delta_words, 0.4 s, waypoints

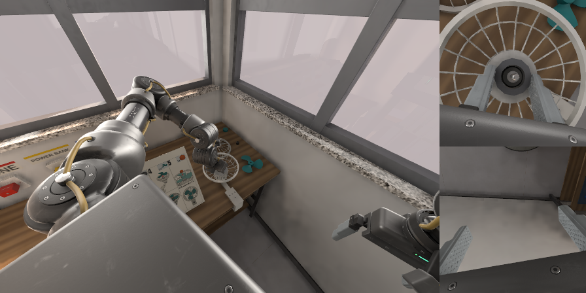R 312 374 57, 0 100 0, -77 0 64, 110. L 1 585 446, 26 88 40, 84 0 -55, 43. Base. Head 40 45. Camera 710, 0 70 71, 100 0 0

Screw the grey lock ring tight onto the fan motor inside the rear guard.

R away 1 L down 1 tipleft 1 open 14 B500500500
